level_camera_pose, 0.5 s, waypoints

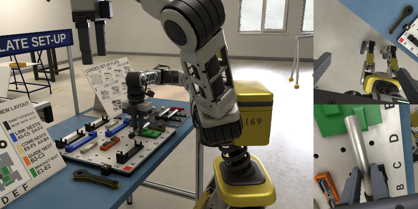R -92 456 1062, 0 100 0, 89 0 -46, 17. L -143 90 649, 0 100 0, 6 0 100, 110. Base. Camera 1403, -1 31 95, 100 4 0
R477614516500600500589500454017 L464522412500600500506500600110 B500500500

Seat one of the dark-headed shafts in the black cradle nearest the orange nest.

R470614492500600500589500454009
